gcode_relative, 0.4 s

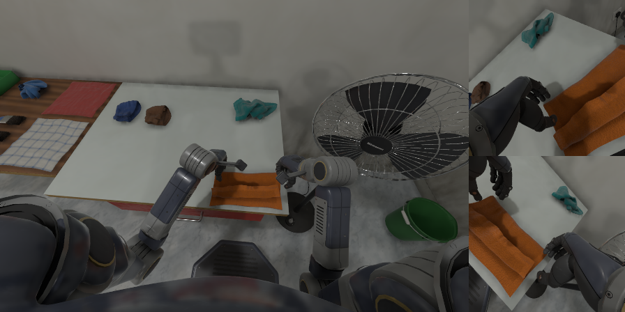R 382 -143 873, -11 2 -99, 95 31 -10, 40, tips 15 19 124, 21 74 126, 4 75 126, -13 75 122, -28 77 109. L 400 81 852, -12 -5 -99, -99 6 12, 40, tips 15 -19 124, 21 -74 125, 4 -74 125, -12 -75 122, -28 -77 109. Base. Head 5 57. Camera 102 6 1431, 54 5 -84, 9 -100 0

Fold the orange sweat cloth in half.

T1 G91 G1 X19.7 Y10.5 Z-7.0 A-0.5 B1.2 C-8.2 S40.2
T2 G91 G1 X4.2 Y0.9 Z-3.7 A0.0 B0.0 C0.0 S40.0
